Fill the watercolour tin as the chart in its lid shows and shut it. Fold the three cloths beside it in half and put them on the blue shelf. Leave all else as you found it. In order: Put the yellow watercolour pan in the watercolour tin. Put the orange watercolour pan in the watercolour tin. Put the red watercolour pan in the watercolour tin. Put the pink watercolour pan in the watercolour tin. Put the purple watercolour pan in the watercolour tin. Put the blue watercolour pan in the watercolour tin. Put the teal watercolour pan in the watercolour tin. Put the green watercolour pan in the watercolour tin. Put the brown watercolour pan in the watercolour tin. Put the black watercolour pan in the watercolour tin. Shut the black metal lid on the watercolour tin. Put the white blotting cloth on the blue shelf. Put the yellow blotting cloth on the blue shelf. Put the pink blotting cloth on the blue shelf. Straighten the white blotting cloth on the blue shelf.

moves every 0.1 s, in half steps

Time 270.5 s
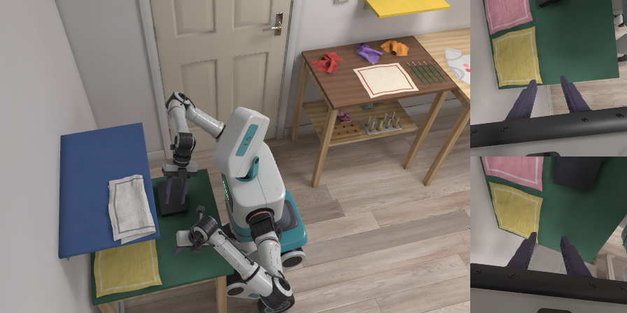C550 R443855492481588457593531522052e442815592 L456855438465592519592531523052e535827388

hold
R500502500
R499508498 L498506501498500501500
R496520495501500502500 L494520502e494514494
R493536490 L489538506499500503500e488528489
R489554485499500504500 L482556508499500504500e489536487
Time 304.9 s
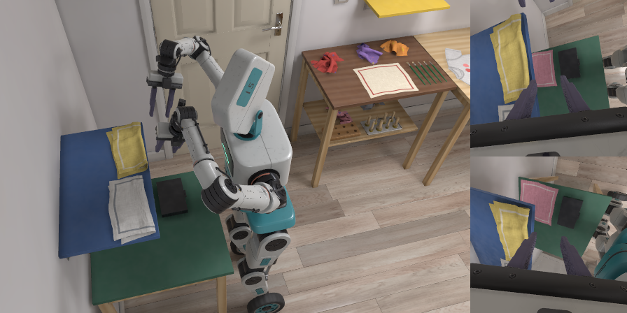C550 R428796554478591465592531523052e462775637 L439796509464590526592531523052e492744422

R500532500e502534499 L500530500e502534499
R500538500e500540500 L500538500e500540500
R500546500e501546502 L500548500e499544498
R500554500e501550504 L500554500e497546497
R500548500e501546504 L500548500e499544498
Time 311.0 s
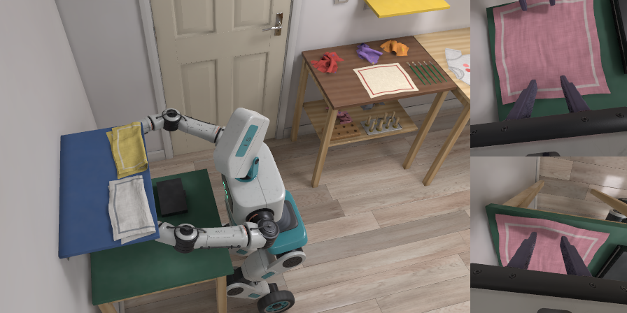C550 R371899540505596474597501523052e431844598 L381899496490593536597501523052e458842444

R489516497 L484514495501498496500
R496516501500500500500 L492514494
R499516503 L495516497
R498514501 L497516499500500500500
R500510500 L500510500
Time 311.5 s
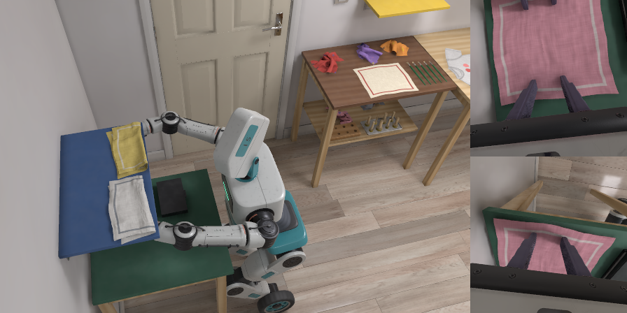C550 R370903539506596474597500524052e430846595 L379903495491593537597500523052e457846448

R500506500 L500504500
R500506500 L500504500
hold
hold
R500506500500500500494 L500504500500500500494
hold
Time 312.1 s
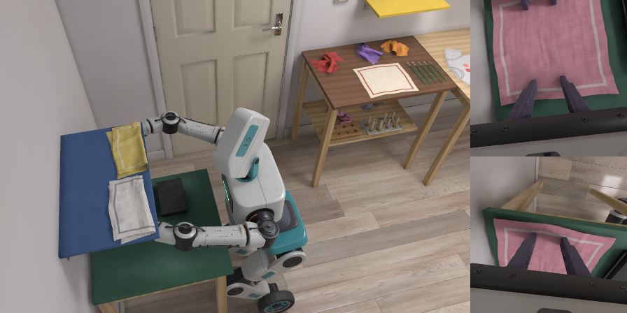C550 R370903539506596474597500523052e430846595 L379903495491593537597501523052e457846448

hold
R498506501500500500495
hold
L498504501500500500496
hold
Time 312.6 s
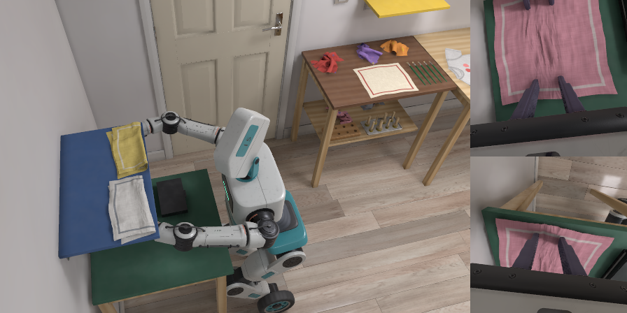C550 R370903539506596474597500524042e430846595 L380903495491593537597500523042e457846448

hold
R497506499500500500494 L497504499500498500494
hold
R498506501501500502497 L497504499500500500497
hold
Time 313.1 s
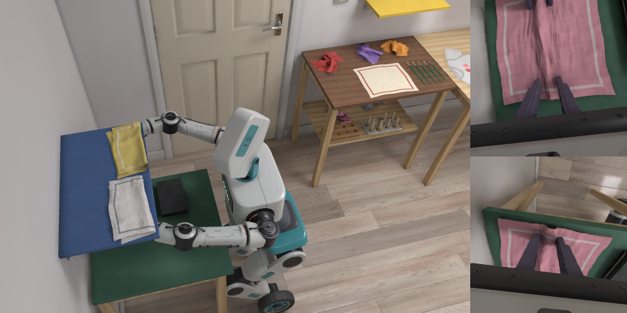C550 R370903539506596474597501524034e430846595 L379903495491592537597500523034e457846448

L500504500
R498506501500500500494 L500504500499500498494
hold
R498506501500500500496 L499504498500500500497
hold
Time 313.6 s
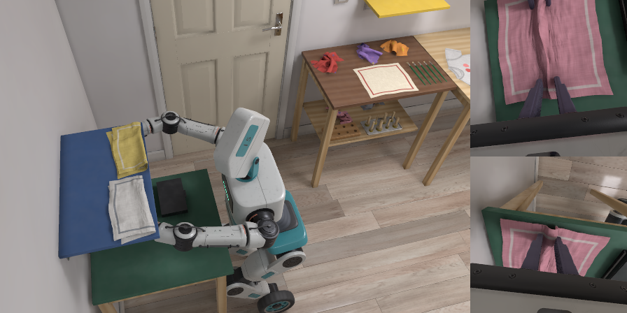C550 R370903539506596474597500524025e430846595 L379903495491592537597500523025e457846448

hold
R497506499500500500494 L500504500497500499494
hold
R498506501500500500497 L499504498500500500497
hold
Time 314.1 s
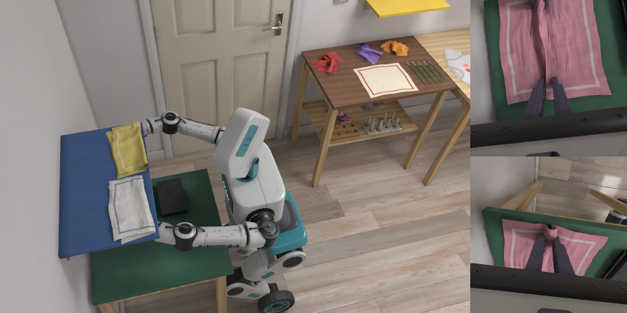C550 R370903539506596474597500524017e430846595 L379903495491592537597501523017e457846448

hold
R498506501500502500494 L499504498499500498494
hold
R498506501500500500497 L497504499500498500497
hold
